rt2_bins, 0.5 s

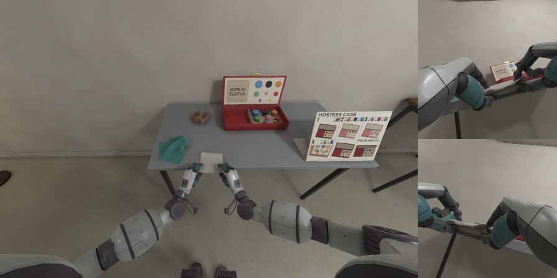R 548 -67 3, 77 47 -42, 48 0 88, 6, tips 22 39 153, 24 76 154, 8 54 90. L 550 48 1, 77 -46 -44, -50 -1 -87, 8, tips 22 -38 153, 23 -79 154, 8 -54 88. Base. Head 0 48. Camera 128 0 732, 67 0 -74, 0 -100 0

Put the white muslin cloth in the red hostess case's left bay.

0 124 128 134 128 128 128 255 128 133 127 129 123 127 129 128 123 124 128 134 128 128 128 247 128 127 128 128 129 128 128 128 125 128 128 128 128 128
